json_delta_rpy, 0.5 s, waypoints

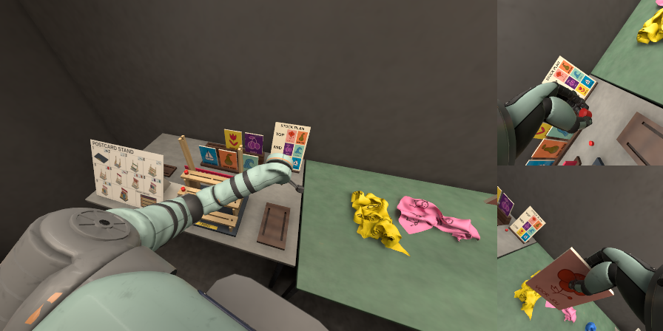R 452 -328 579, 16 5 -99, 95 25 17, 3, tips 13 31 105, 21 46 106, 6 47 106. L 507 121 243, 8 6 -99, -100 -2 -8, 11, tips 13 -28 104, 20 -50 105, 6 -51 105. Base. Head 28 44. Camera 70 39 746, 63 34 -70, 47 -88 0

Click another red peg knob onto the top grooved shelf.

{"right": {"position": {"x": -1.3, "y": -1.8, "z": 0.5}, "grip": 0.00, "thumb": {"thumb_x": 0.4, "thumb_y": 4.3, "thumb_z": -1.1}, "index": {"index_x": -0.6, "index_y": -2.3, "index_z": -0.7}, "middle": {"middle_x": -0.2, "middle_y": -1.8, "middle_z": -0.7}}, "left": {"position": {"x": -0.7, "y": -1.6, "z": 1.0}, "rotation": {"roll": 0.1, "pitch": 0.0, "yaw": 0.0}, "grip": 0.00, "thumb": {"thumb_x": 1.0, "thumb_y": -7.7, "thumb_z": -2.3}, "index": {"index_x": -0.9, "index_y": 4.6, "index_z": -1.4}, "middle": {"middle_x": -0.2, "middle_y": 4.1, "middle_z": -1.7}}, "base": {"forward": -19.3, "left": -28.7, "turn_left": 14.0}, "head": {"pan": -0.1, "tilt": 0.0}}
